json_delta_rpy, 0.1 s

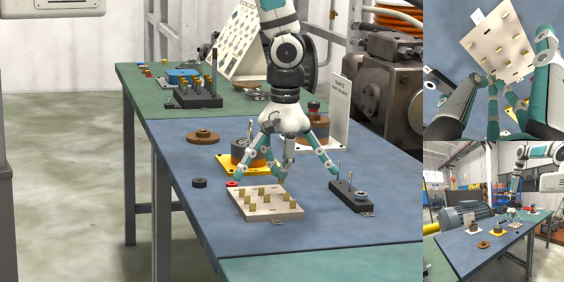R 485 -255 67, 0 0 -100, 20 98 0, 3, tips 0 -9 146, 102 -33 138, 7 7 147, -7 7 147, -103 -33 138. Base. Camera -222 -1446 542, 40 87 -29, 91 -41 2

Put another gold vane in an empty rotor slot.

{"arm": {"grip": 0.00}}
